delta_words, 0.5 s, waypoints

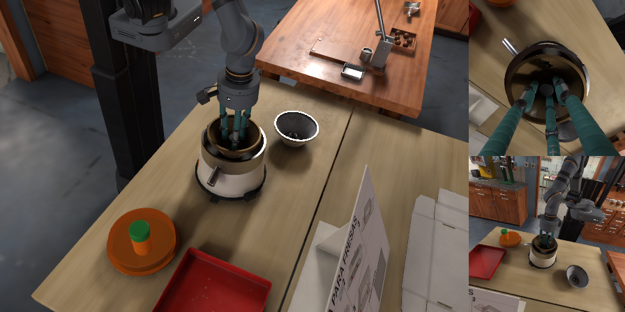R 45 677 680, 1 100 -1, -90 1 44, 39. Camera 835, 5 74 67, 100 -7 0

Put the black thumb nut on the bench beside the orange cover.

R right 0 tipaway 1 cw 63 tipright 1
